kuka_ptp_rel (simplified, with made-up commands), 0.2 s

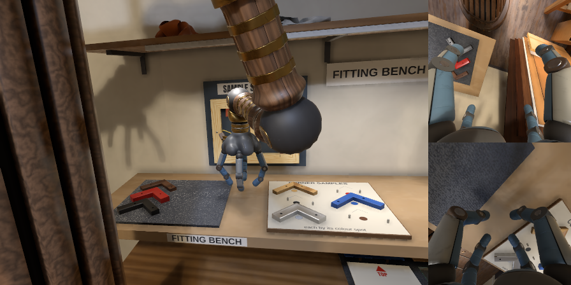R joints 58 23 -84 94 23 -96 112, 586 -185 79, 0 0 -100, 11 -99 0, 67, tips 0 -43 178, 44 0 178, 0 44 179, -44 0 178. L joints 99 61 -104 142 61 -105 23, 384 386 343, 0 0 -100, -95 32 0, 195, tips 0 110 179, 110 0 179, 0 -110 179, -110 0 179. Torso joints 671. Base. Camera -313 -398 465, 92 31 -25, 31 -95 -7

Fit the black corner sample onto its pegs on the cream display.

R: PTP_REL {A1 -1.54, A2 -2.56, A3 -2.26, A4 2.25, A5 -2.66, A6 -1.10, A7 3.74}
R: GRIP(67.3)
L: PTP_REL {A1 -0.05, A2 -0.01, A3 0.02, A4 0.01, A5 0.00, A6 -0.03, A7 0.05}
